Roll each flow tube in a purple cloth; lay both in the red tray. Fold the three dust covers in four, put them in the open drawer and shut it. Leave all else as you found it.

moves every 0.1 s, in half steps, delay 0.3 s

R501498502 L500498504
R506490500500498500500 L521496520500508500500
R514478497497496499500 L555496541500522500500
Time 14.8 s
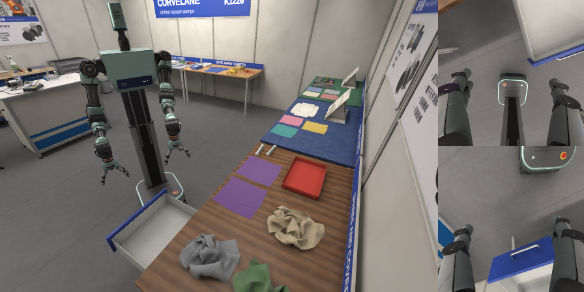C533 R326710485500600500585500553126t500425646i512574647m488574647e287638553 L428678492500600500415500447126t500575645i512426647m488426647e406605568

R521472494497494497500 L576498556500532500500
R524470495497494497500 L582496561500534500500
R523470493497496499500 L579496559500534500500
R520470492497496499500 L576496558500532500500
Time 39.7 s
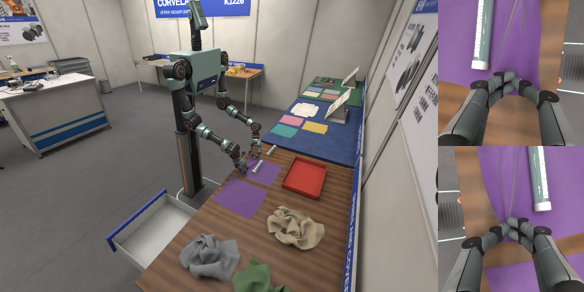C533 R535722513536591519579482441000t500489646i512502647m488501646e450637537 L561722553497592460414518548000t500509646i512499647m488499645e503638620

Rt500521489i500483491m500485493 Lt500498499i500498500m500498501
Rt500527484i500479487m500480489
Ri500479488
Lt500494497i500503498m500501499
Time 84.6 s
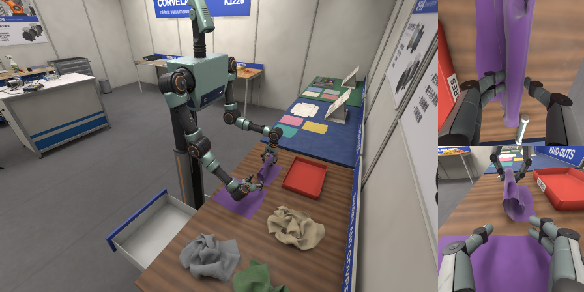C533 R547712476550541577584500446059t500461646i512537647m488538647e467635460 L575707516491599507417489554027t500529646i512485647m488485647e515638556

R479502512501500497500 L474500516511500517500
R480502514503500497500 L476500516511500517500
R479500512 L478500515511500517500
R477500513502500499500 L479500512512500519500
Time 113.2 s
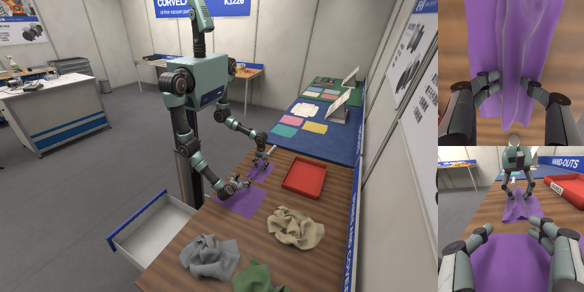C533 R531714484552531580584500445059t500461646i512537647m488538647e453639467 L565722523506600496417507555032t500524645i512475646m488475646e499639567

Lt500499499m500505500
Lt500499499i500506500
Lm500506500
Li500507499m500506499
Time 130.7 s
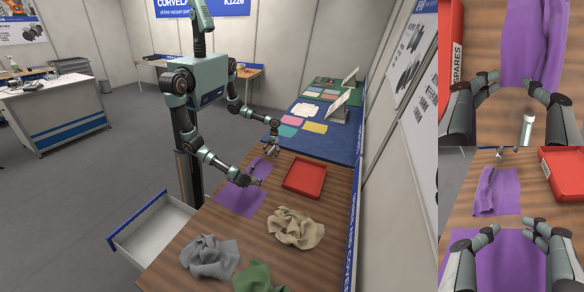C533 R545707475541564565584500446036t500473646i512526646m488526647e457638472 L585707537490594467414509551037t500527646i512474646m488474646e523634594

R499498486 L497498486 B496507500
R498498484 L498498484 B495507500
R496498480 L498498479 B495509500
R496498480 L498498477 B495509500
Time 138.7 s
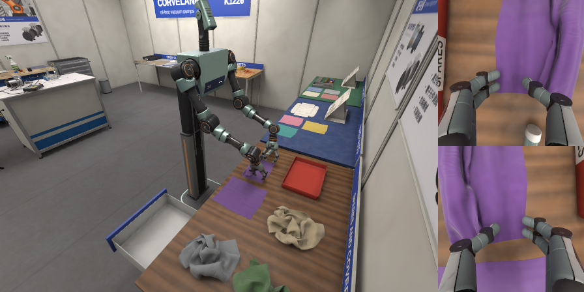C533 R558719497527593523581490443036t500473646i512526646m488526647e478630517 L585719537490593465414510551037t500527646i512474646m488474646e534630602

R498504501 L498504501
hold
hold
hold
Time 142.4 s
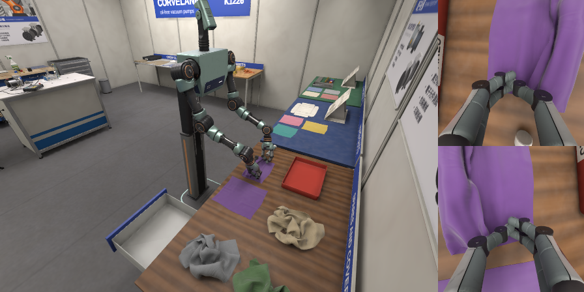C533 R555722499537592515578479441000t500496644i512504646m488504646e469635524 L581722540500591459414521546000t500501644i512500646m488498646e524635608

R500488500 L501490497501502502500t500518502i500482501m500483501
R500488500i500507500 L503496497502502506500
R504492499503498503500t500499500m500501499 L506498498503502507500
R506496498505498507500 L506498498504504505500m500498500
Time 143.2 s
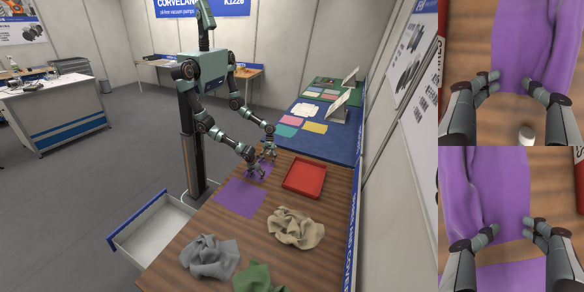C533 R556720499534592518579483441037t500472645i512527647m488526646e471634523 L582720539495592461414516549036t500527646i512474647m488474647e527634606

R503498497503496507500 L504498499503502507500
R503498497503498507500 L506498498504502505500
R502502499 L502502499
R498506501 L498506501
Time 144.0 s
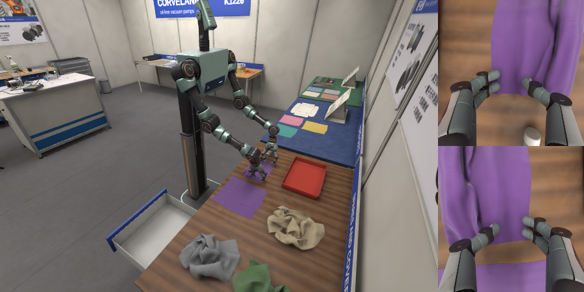C533 R558721498526594524582492443037t500473645i512527647m488526646e479630517 L584721538488593466414508551036t500527646i512474647m488474647e535630602

hold
hold
hold
hold
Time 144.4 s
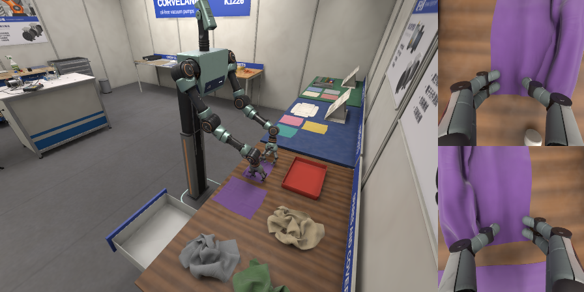C533 R558722497526594524582492443037t500473645i512527647m488526646e480630516 L584722538488593465414508551036t500527646i512474647m488474647e536629601

R497498503
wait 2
Ri500498499 Lt500498500i500501500m500501500
R496498501t500505500i500494499m500496500 L496496501t500494500i500505500m500505500
R494498502 L494496502
R494498502499500498500t500505500m500496500 L495498504497500499500t500494500i500505500m500505500
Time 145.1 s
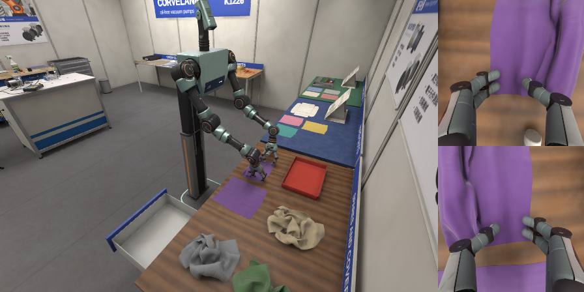C533 R558722498526594524582492443037t500473645i512527647m488526646e480630516 L584722538488593466414508551036t500527646i512474647m488474647e536629601

R495498504t500505500i500496500m500496500 L495498504t500494500i500505500m500505500
R495498504499500498500t500505500i500496500m500496500 L495498504499500498500t500494500i500505500m500505500
R495498504t500505500i500496500m500496500 Lt500494500i500505500m500505500
Rt500505500i500496500m500496500 L496498501499500498500t500494500i500505500m500505500
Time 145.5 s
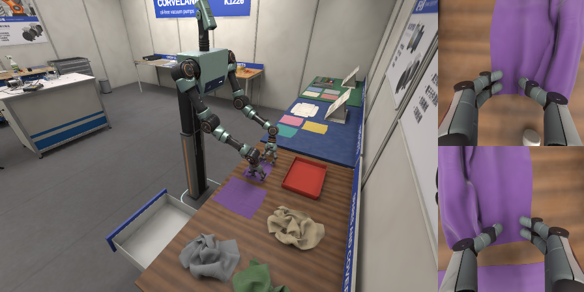C533 R557722498527594523582491443027t500478645i512521646m488522646e479630517 L583722538488593465414509551024t500520646i512479647m488479647e535630602

R496496501499502498500t500505500i500496500m500496500 L494498502t500494500i500505500m500505500
Rt500505500i500496500m500496500 L495498504499498498500t500494500i500505500m500505500
R495498504499500498500t500505500i500496500m500496500 L497496503t500494500i500505500m500505500
R495498504t500505500i500496500m500496500 L494498502t500494500i500505500m500505500
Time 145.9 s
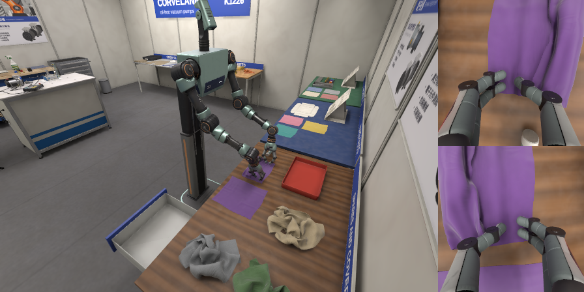C533 R557722498527593523582490443016t500484645i512517646m488518646e478631518 L583722538489593464415510551011t500513646i512485647m488485647e533631603

R495498504t500505500i500496500m500496500 L494498502499500498500t500494500i500506500m500505500
Rt500505500i500496500m500496500 Lt500494500i500506500m500505500
Rt500504500i500496500m500496500 Li500506500m500505500
Ri500496500m500496500 Lt500497499i500506499m500506499
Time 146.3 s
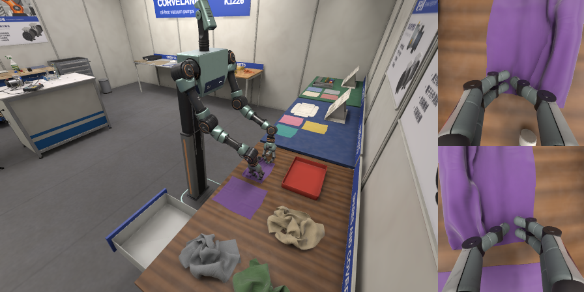C533 R556722499528593523581489443006t500490645i512512646m488513646e476632519 L582722539490593464414511550000t500506646i512490647m488490647e532631603

R498498501i500496500m500496500 Li500506499m500506500
Rt500493500i500503500m500502500 Lt500504499i500499499m500500499
R498490501t500484500i500513500m500512500 L497492503t500512499i500490499m500490499
R496482501t500477500i500521500m500521500 L495486504t500516498i500483499m500484498
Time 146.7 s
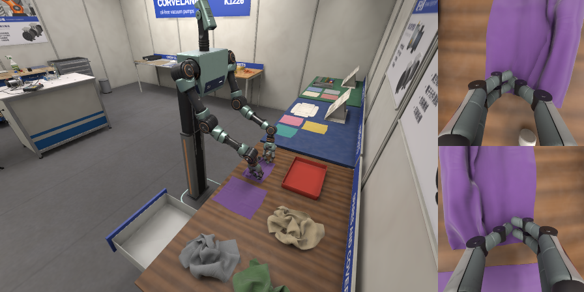C533 R556722499528593523581489443000t500494645i512508646m488509646e476632519 L582722539491593464414511550000t500504647i512495648m488494647e531632604

R496478501t500474500i500523500m500526500 L496480501t500525499i500476500m500475500
R494480500t500480500i500521500m500520500 L494482502t500527500i500473500m500472500
R484478487510500494500i500513500 L488480507501500502500t500529500i500472500m500471500
R470478473523498489500 L480478514501502504500t500528500i500471500m500471500
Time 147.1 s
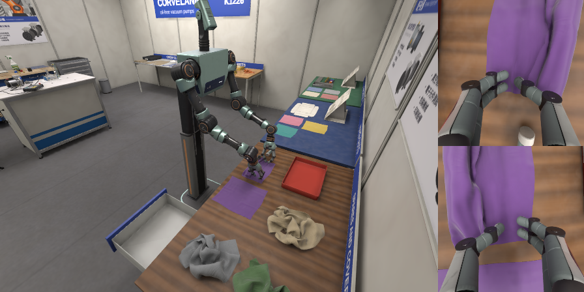C533 R556720499528593523581489443028t500476646i512521646m488522646e475633520 L582720539491593464414511550015t500517645i512484647m488485646e530632605

R461478466531496486500 L469474519504502505500t500526500i500471500m500474500
R464478467531496486500 L465474520504502505500t500528499i500471499m500472500
R463476465529496487500 L463474521504502505500t500517500i500481499m500481500
R464476469529496487500 L464474523504504505500i500490499m500489499
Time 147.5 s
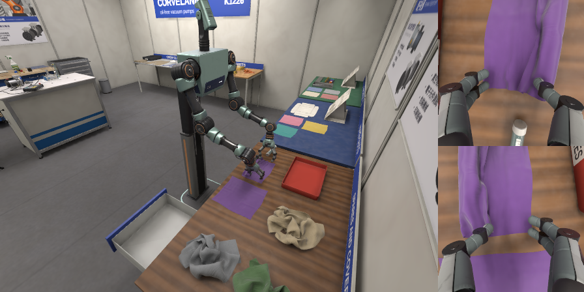C533 R552715495533588533581491442059t500461646i512537646m488537646e470634516 L579716541489593465414509551084t500552646i512450647m488450647e526634606

R465478471530496488500 L465474525504504505500t500505500
R464478469532494488500 L465476525504502505500t500503500i500499500
R464478467531496486500 L465476525504502505500
R469478469527498487500 L468476521504502505500t500499500
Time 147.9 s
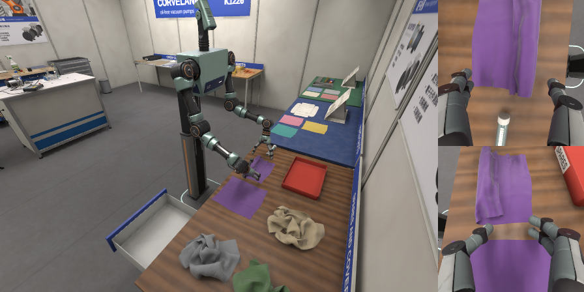C533 R544710488540575553582496443060t500461646i512537646m488537646e465633504 L571710546485594468415505553126t500573646i512427647m488427647e518637610

R480484482516498492500 L479484512
R492492497
hold
hold
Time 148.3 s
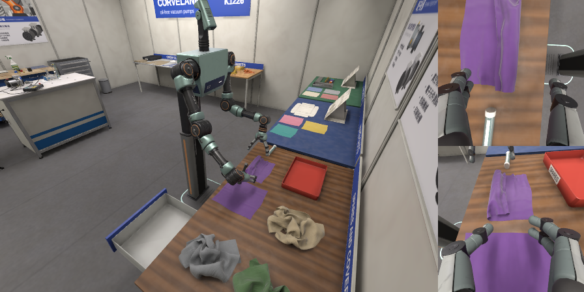C533 R537706481545558568584500445060t500461646i512537646m488537646e467626491 L564705550482594471416500554126t500575646i512426646m488426646e510638612

hold
L499498503
L499498503
R500498504 L500498504 B500499500
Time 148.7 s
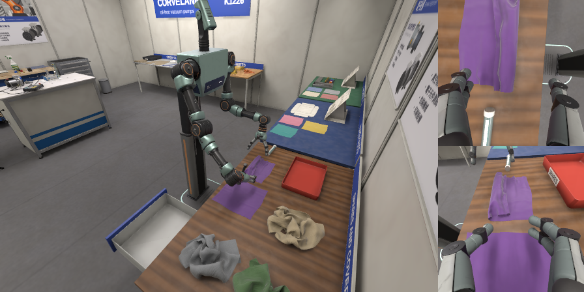C533 R537706481545557569584500446060t500461646i512537646m488537646e468624490 L564705551482594471416500554126t500575646i512426646m488426646e509638612

R499498509 L500500506 B501498500
R499498509 L499500509 B502497500
R499498509 L499498509 B502496500
R501496513 L500498511 B502495500
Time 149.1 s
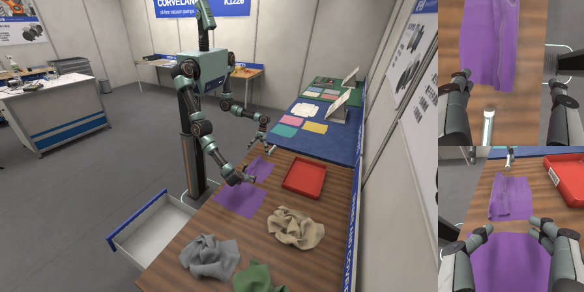C533 R537706482545557569584500446060t500461646i512537646m488537646e468624490 L564705551482594471416500554126t500575646i512426646m488426646e509638613

R499496515 L501498513 B502495500
R499498515 L502498516 B503494500
R501498519 L501498519 B504492500
R502498521 L502498521 B504491500
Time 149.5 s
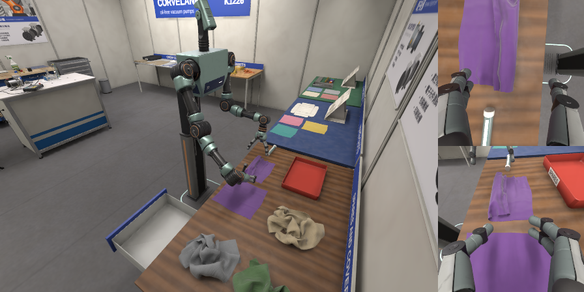C533 R537706482545557569584500446060t500461646i512537646m488537646e466626490 L564705551481594471416500554126t500575646i512426646m488426646e509638612

R502498521 L502498521 B504491500
R502498521 L502498521 B504491500
R501498525 L501498525 B505490500
R503496529 L502498527 B506489500
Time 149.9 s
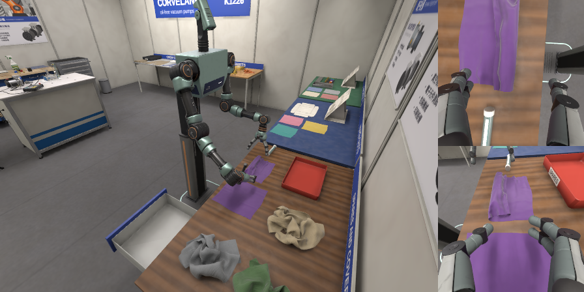C533 R537706482545558569584500446060t500461646i512537646m488537646e464629489 L564705551482594471416500554126t500575646i512426646m488426646e509639612

R503498529 L503500529 B506488500
R504498526 L504500526 B505488500
R503498529 L503498529 B506487500
R502498532 L502498532 B506487500
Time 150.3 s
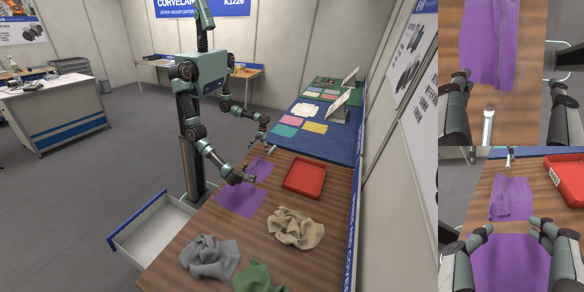C533 R537706482545558569584500446060t500461646i512537646m488537646e461631488 L564705551482594471416500554126t500575646i512426646m488426646e509639611

R502498532 L504498533 B506486500
R504498533 L504498533 B507486499
R503498535 L502500533 B507485499
R504498533 L503500531 B507485500
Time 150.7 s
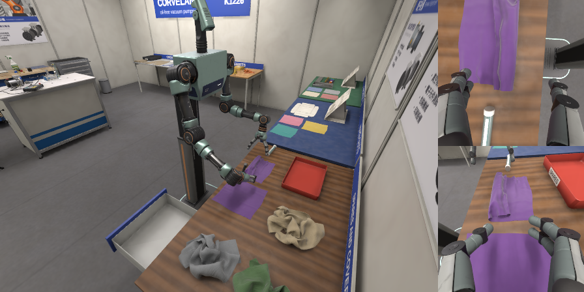C533 R537706482545557569584500446060t500461646i512537646m488537646e458634487 L564705551482594471416500554126t500575646i512426646m488426646e508640611

R504498533 L505498535 B507485500
R502498533 L503498535 B507485500
R501498536 L503498535 B507485500
R503498535 L503498535 B507485500
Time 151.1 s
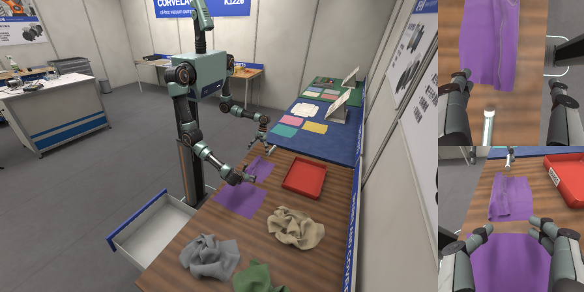C533 R537706482545557569584500445060t500461646i512537646m488537646e455636485 L564705551482594471416500554126t500575646i512426646m488426646e508639611

R505498535 L503498535 B507485500
R505498535 L502498533 B507485500
R504498533 L504498533 B507485500
R502500532 L504500533 B507485500
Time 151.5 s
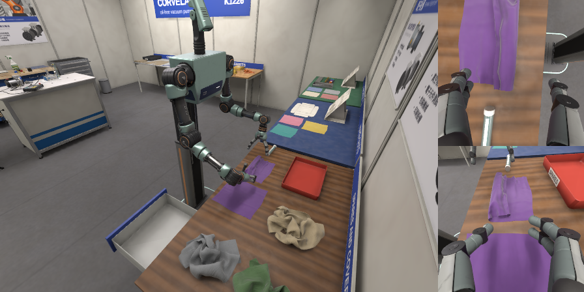C533 R537706482545557569584500445060t500461646i512537646m488537646e452637483 L564705551481594471416500554126t500575646i512426646m488426646e509638611

R502498533 L502500533 B507485500
R502498532 L502498532 B507486500
R502498533 L502498533 B507486500
R503498531 L503498531 B506486500
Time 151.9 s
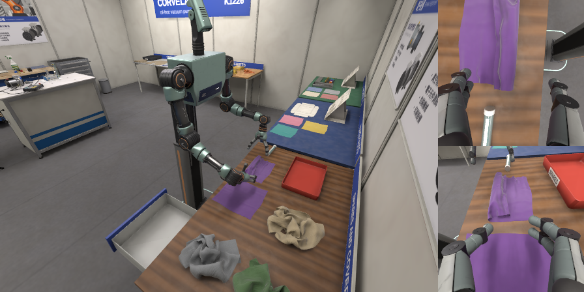C533 R537706482545557569584500445060t500461646i512537646m488537646e451638482 L564705551481594471416500554126t500575646i512426646m488426646e509637611

R503498529 L503498529 B506486500
R502498527 L502498527 B506488500
R501498525 L501498525 B506489500
R504498526 L501498525 B505489500
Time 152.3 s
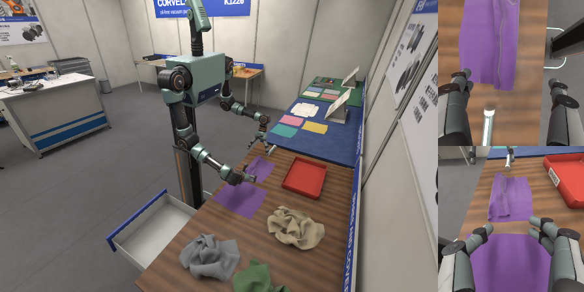C533 R537706482545558569584500446060t500461646i512537646m488537646e450638480 L564705551481594471416500554126t500575646i512426646m488426646e509635611

R503498525 L503498525 B505489500
R500498522 L501498523 B505490500
R499498520 L500500522 B504491500
R501498519 L500498517 B504491500
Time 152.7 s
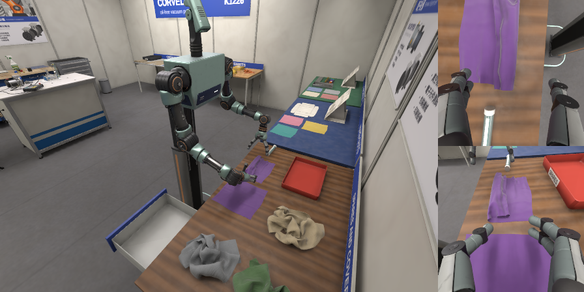C533 R538705482545557569584500445060t500461646i512537646m488537646e449639479 L564705551481594471416500554126t500575646i512426646m488426646e510632611

R500498517 L500498517 B503492500
R500498517 L499498515 B503493500
R499500513 L501498513 B503494500
R500498511 L501498513 B503495500
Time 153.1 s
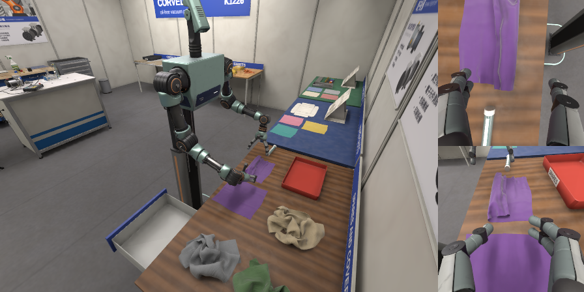C533 R538705482545557569584500445060t500461646i512537646m488537646e448638478 L564705551482594471416500554126t500575646i512426646m488426646e511630610

R499498509 L499500509 B502496500
R498498507 L498498507 B501497499
R498498505 B501497500
R499498503 L497498503
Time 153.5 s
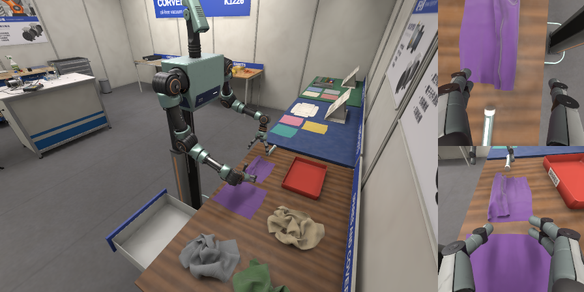C533 R538705482545557569584500445060t500461646i512537646m488537646e448638477 L564705551482594471416500554126t500575646i512426646m488426646e511628610

hold
hold
hold
R492506501505500496500 L484500487506500493500
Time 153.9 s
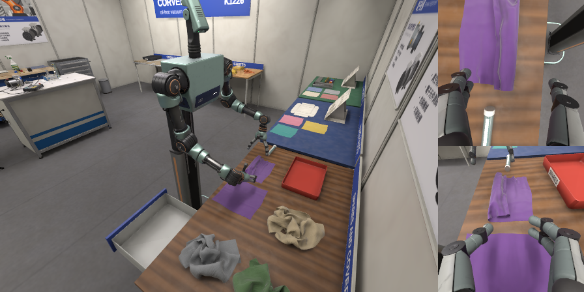C533 R537706482545557569584500445060t500461646i512537646m488537646e448638476 L564705551481594471416500554126t500575646i512426646m488426646e511628610

R487514501512500493500 L468504472511500489500
R485516499514500492500 L461504466515500488500
R482516498513500490500 L461502466514500486500
R485516499513500490500 L464502467514498486500
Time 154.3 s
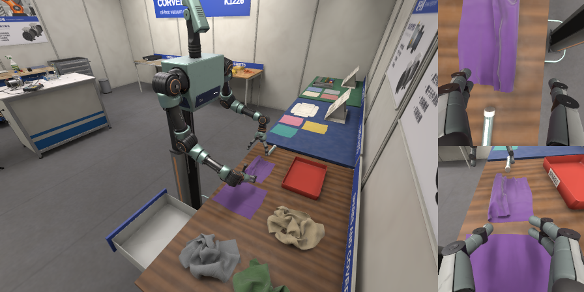C533 R537707483546555570584500446060t500461646i512537646m488537646e448638476 L562706550484595474416501554126t500575646i512426646m488426646e509629609

R486516501512500491500 L466504468514498486500
R486516503512500491500 L466506468514500486500
R487516501513500490500 L464504469515500488500
R485516499514498492500 L464504467515500488500
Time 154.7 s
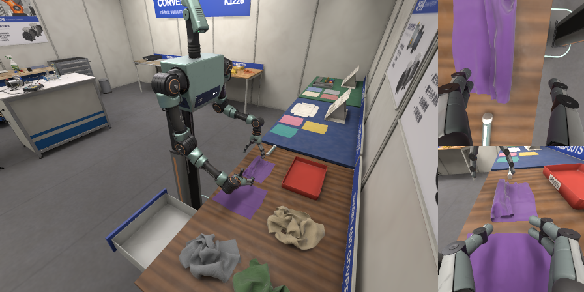C533 R534710483549544575584500446060t500461646i512537646m488537646e448638470 L555707543494598484416504554126t500575646i512426646m488426646e496634599

R487514501512500493500 L467504470512500487500
R492508501507500495500 L478502483508500493500
hold
hold
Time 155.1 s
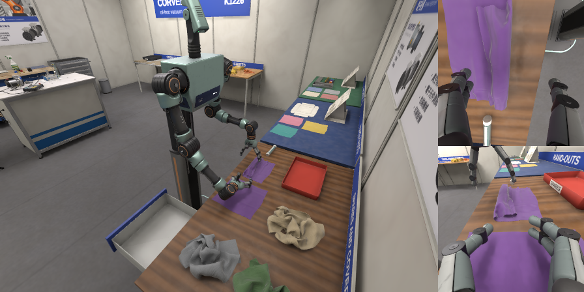C533 R531714483551533579584500446060t500461646i512537646m488537646e453637464 L548708535504600494416506554126t500575646i512426646m488426646e482636583

hold
hold
hold
L499498498
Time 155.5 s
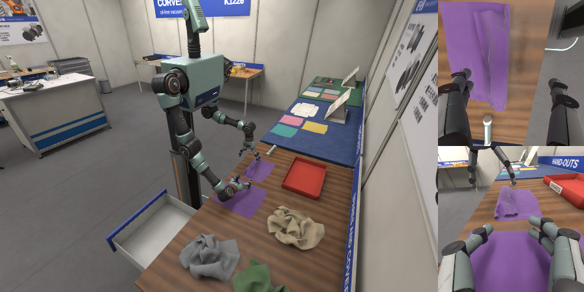C533 R531715483552531580584500446060t500461646i512537646m488537646e455637462 L546709534506600496416507554126t500575646i512426646m488426646e476636578

L499498498
hold
R500498500 L498500501
hold
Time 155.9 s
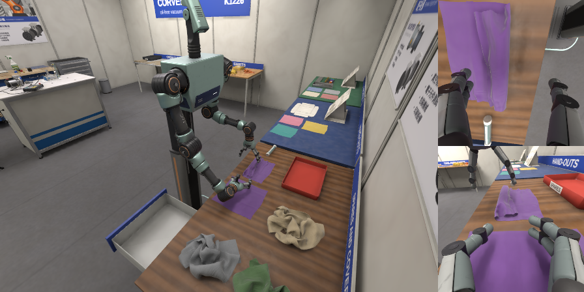C533 R531715483551531580584500446060t500461646i512537646m488537646e455637462 L546709534506600496416507554126t500575646i512426646m488426646e477636578

hold
L487506510
L475514518
L470518522
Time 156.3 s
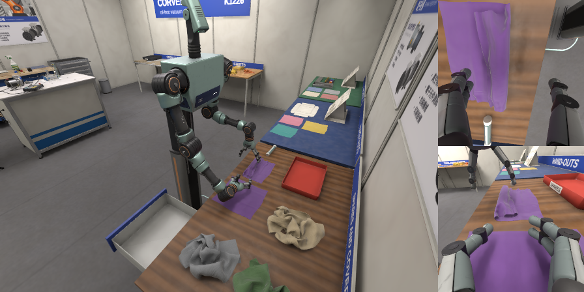C533 R531715483551531580584500446060t500461646i512537646m488537646e455637462 L546709534505600496416507554126t500575646i512426646m488426646e477636578

L469518521
L469518521501500502500
R498500501 L473516519
L484514513
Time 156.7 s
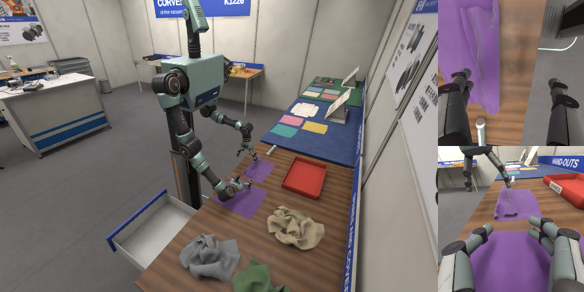C533 R531714483551531580584500446060t500461646i512537646m488537646e455637461 L541712538505600496416507554126t500575646i512426646m488426646e473634580

L493510505
L498508501
L500506500
R498498501 L498508501
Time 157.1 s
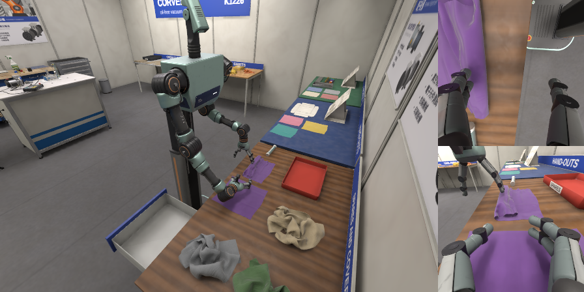C533 R531715483551531580584500446060t500461646i512537646m488537646e455637461 L537716541505600497416506554126t500575646i512426646m488426646e470633583

L498508501
hold
hold
Lm500501501
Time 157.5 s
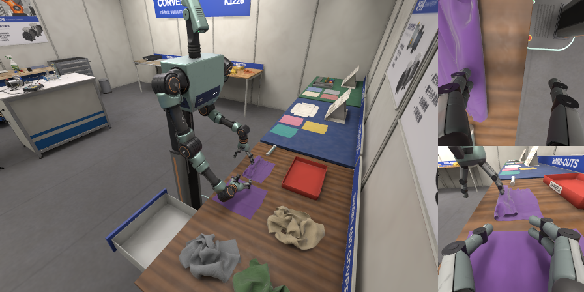C533 R531715483551531580584500446060t500461646i512537646m488537646e455637461 L537717541505600496416506554126t500575646i512425646m488425646e471633583

hold
Li500502501m500502501
L500502500
L502502499m500503501
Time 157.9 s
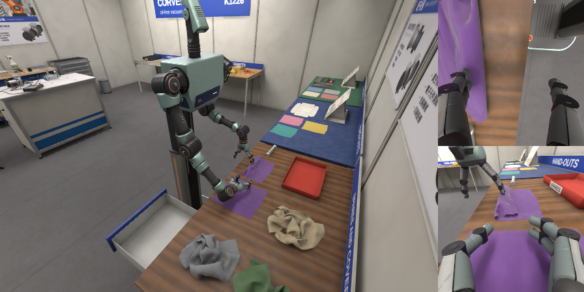C533 R531715483551531580584500446060t500461646i512537646m488537646e455637461 L537718541506600496416507554126t500575646i512425646m488425646e471633583

L505502496i500502501
L505504496i500502501
L505504496503500503500
L506504498
L506506498i500503501m500503502
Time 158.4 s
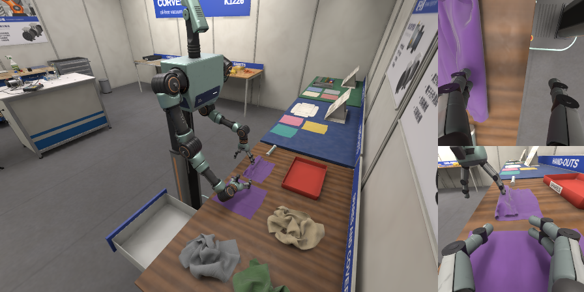C533 R531715483551531580584500446060t500461646i512537646m488537646e455637461 L538718540506600496416507554126t500575646i512426646m488425646e471633582

L506506498
L506506498m500504502
L504506499m500505502
L503506497m500506502
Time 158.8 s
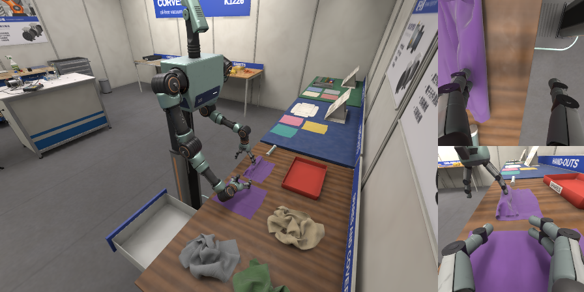C533 R531715483551531580584500446060t500461646i512537646m488537646e455637461 L540718539506600496416507554126t500575646i512425646m488425646e473634581

L503506497i500504502
L505504496i500503501
L504504499
L504504499
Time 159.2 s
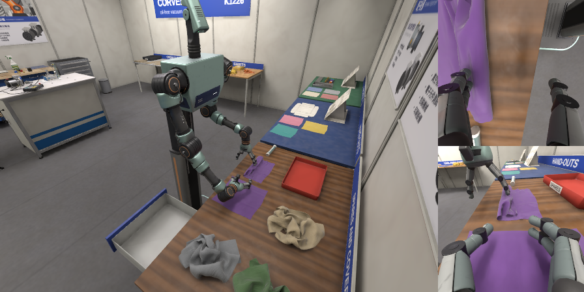C533 R531715483551531580584500446060t500461646i512537646m488537646e455637461 L541719538506600497416506555126t500575646i512426647m488426647e475635580

L505504496
Li500501500m500502500
L500500500i500500501m500501500
Li500498500
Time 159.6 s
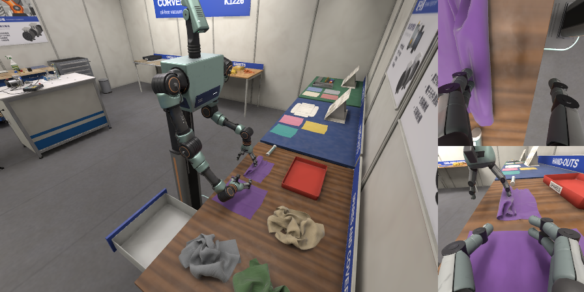C533 R531715483551531580584500446060t500461646i512537646m488537646e455637461 L543720537505600497416506554126t500575646i512428647m488427647e477636579

hold
Li500499499m500499500
L500494500
L500486500
L500480500m500499500
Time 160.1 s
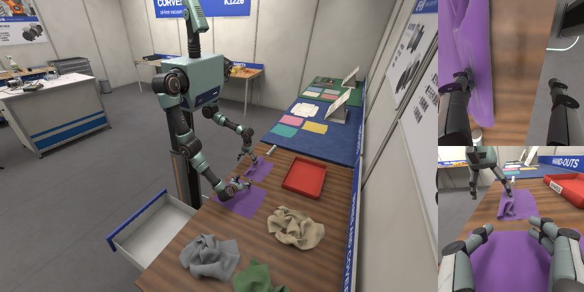C533 R531715483551531580584500446060t500461646i512537646m488537646e455637461 L543720536504600497416505554126t500575646i512427647m488428647e477636579

L500478500
L493482503
L484486508
L478490515
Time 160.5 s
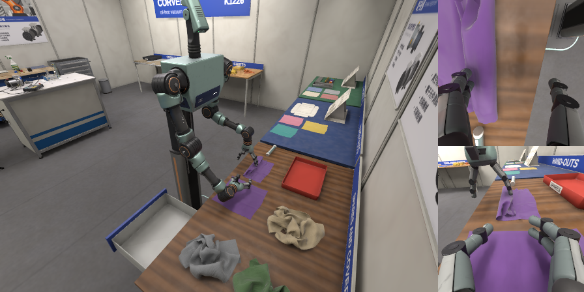C533 R531715483551531580584500446060t500461646i512537646m488537646e455637461 L544718536504600497416505554126t500575646i512426647m488427647e477636579

L476492516
L483494511
L493496505
hold
